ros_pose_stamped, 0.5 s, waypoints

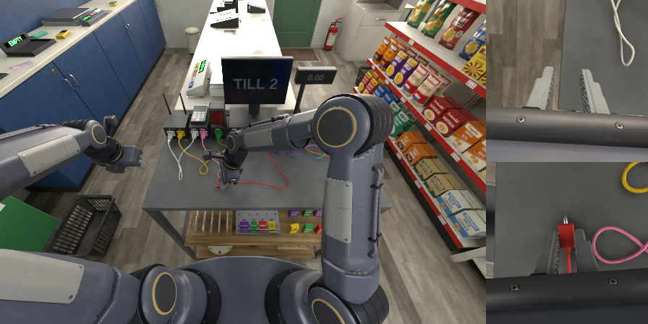R 426 79 896, -7 33 -94, 98 21 0, 17. L 422 352 1010, 34 0 -94, 0 -100 0, 31. Base. Head 0 52. Camera 48 1 1507, 62 0 -79, 0 -100 0
right_pose: {position: {x: 0.4258, y: 0.0794, z: 0.8961}, orientation: {x: -0.621, y: -0.764, z: -0.108, w: 0.136}}
right_gripper: {position: 0.0167}
left_pose: {position: {x: 0.4218, y: 0.3522, z: 1.0099}, orientation: {x: -0.985, y: -0.002, z: -0.173, w: 0.002}}
left_gripper: {position: 0.0307}
base: {forward: 0.0000, left: 0.0000, turn_left: 0.000}
head: {pan: -0.002, tilt: 0.902}

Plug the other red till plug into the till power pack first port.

right_pose: {position: {x: 0.4403, y: 0.0450, z: 0.9729}, orientation: {x: -0.687, y: -0.705, z: -0.124, w: 0.124}}
right_gripper: {position: 0.0000}
left_pose: {position: {x: 0.4221, y: 0.3520, z: 1.0098}, orientation: {x: -0.985, y: -0.002, z: -0.173, w: 0.002}}
base: {forward: 0.0006, left: 0.0001, turn_left: -0.001}
head: {pan: -0.003, tilt: 0.899}
